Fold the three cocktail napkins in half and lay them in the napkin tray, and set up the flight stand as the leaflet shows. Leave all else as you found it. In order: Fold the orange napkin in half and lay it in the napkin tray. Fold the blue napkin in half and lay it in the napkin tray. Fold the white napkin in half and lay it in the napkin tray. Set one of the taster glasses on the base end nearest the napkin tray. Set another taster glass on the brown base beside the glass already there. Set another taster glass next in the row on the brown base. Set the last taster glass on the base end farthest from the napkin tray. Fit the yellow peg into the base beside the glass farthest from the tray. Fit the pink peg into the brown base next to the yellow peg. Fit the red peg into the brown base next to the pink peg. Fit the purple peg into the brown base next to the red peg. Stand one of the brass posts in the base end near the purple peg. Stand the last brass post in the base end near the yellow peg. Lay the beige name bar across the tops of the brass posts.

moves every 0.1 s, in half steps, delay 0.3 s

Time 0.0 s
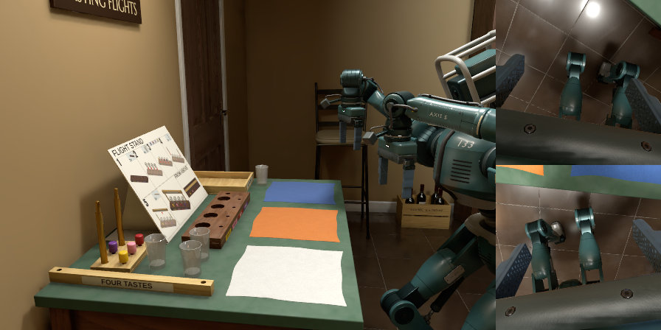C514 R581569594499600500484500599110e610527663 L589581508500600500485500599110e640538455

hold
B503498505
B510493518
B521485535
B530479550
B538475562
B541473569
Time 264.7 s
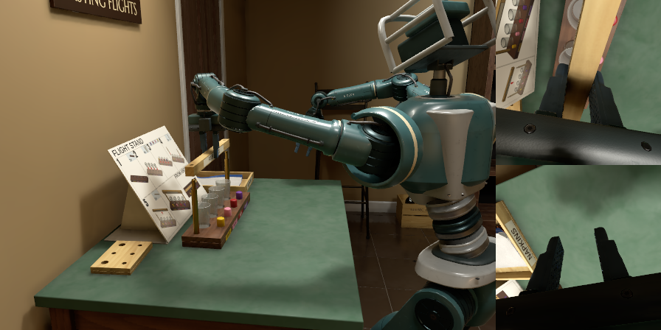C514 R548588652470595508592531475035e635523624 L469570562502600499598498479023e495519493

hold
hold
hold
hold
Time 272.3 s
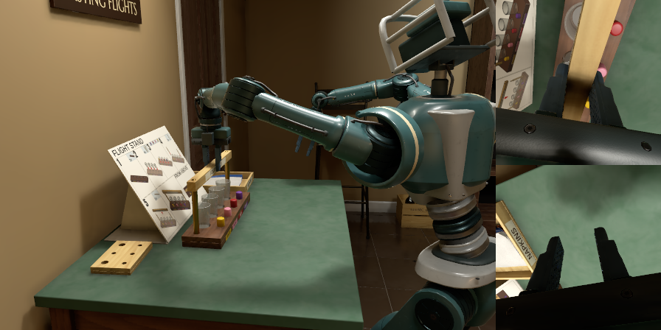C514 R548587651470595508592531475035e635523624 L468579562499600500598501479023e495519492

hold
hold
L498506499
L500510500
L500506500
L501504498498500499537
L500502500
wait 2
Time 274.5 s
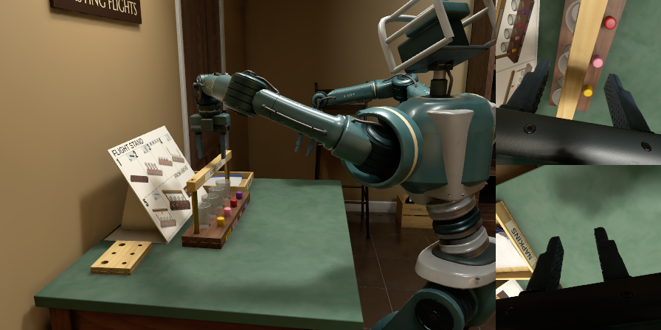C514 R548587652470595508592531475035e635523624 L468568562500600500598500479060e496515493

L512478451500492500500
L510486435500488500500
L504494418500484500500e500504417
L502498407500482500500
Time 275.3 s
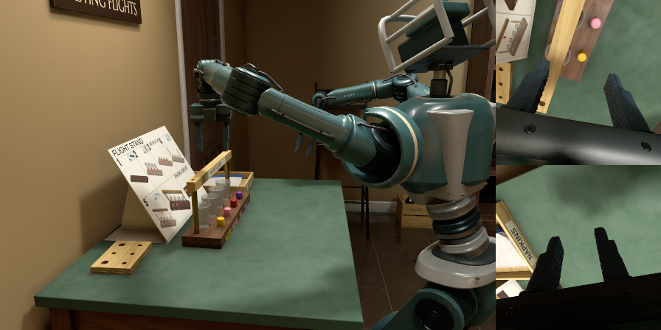C514 R548587651470595508592531475035e635523624 L472559540499600501600501493060e497513470

L503498408498482499500
L503504408500482500500
L503506412500482500500
L503506436498488499500
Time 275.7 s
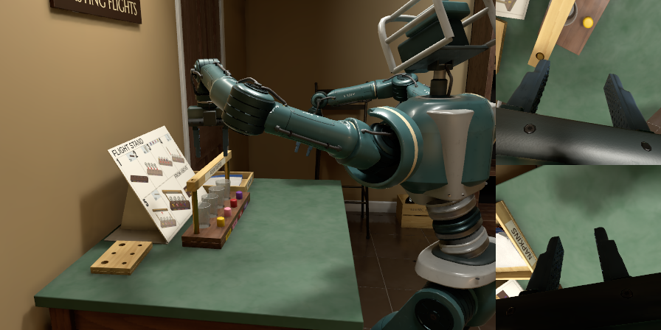C514 R548587652470595508592531475035e635523624 L473559518500600501600500508060e499524449

L503502462498492499500
L500502477
L499502478500496500500
L500502477500496500500
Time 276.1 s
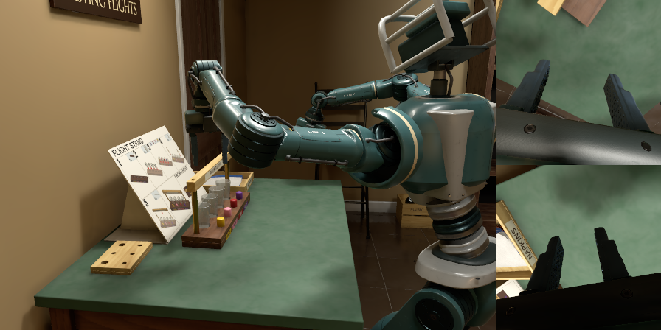C514 R548587651470595508592531475035e635523624 L473560504500600501598500518060e501533440

L502500478500494500500
L500500477497494501500e507508488
L499502478497496501500e511500486
L499502487500498500500e508496491
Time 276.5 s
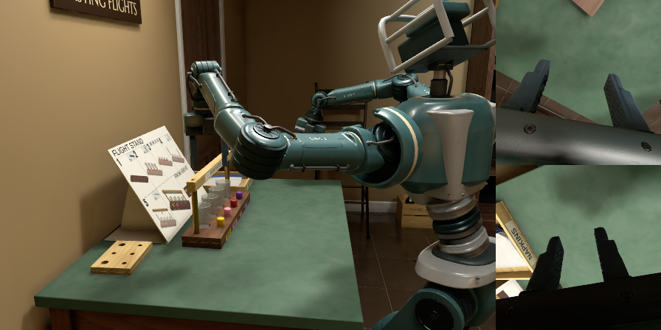C514 R548587651470595508592531475035e635523624 L474560498500600501598500522060e502538436

L500500496
hold
hold
hold
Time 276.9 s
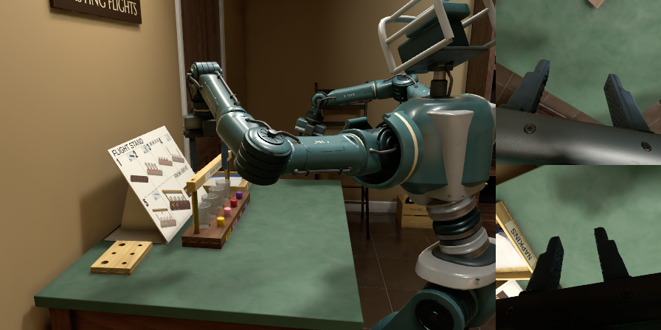C514 R548587651470595508592531475035e635523624 L474561495500600501597500524060e504538434

L514482511500500500509
L528462523500502500518
L537452528e498456515
L537454528498504499515e497456520
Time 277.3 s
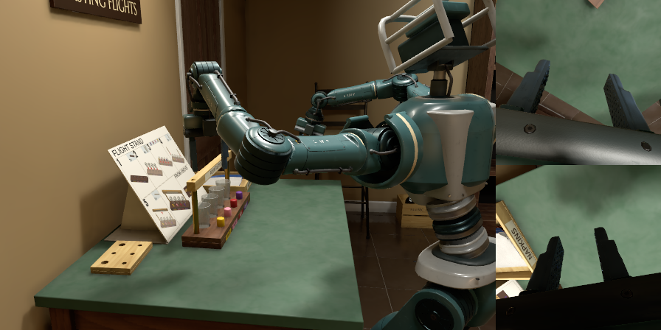C514 R548587652470595508592531475035e635523624 L474560495500600501597500524060e504538434

L536456530e497460520
L534458528e500460519
L523474517500502500500
L508490505
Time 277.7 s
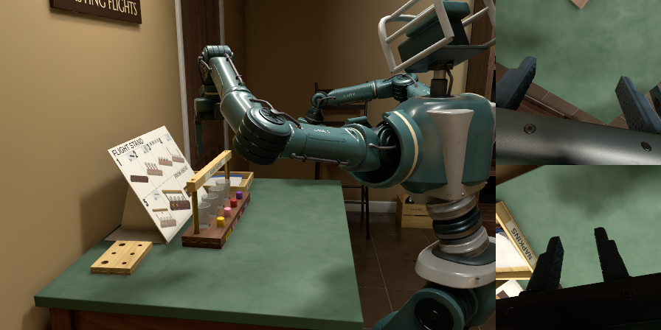C514 R548587651470595508592531475035e635523624 L481551501500600500597500522089e503529437

hold
hold
hold
hold
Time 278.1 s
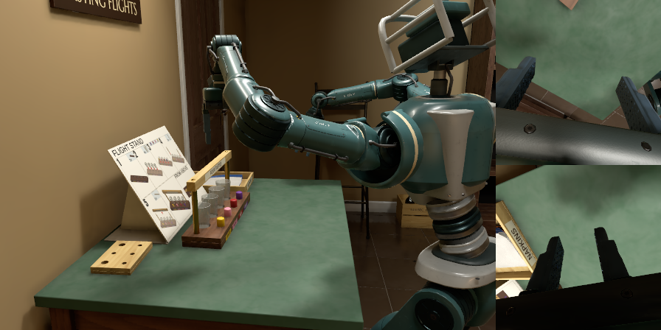C514 R548587651470595508592531475035e635523624 L485546504500600500598500521089e503524439

hold
hold
hold
hold
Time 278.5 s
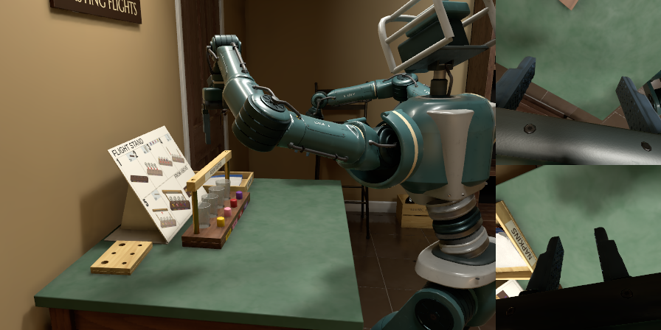C514 R548587652470595508592531475035e635523624 L485546504500600500598500521089e503524439

hold
hold
hold
hold
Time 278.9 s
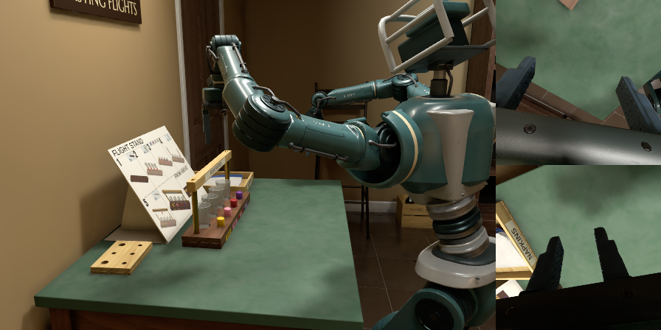C514 R548587652470595508592531475035e635523624 L485546504500600500598500521089e503524439

done
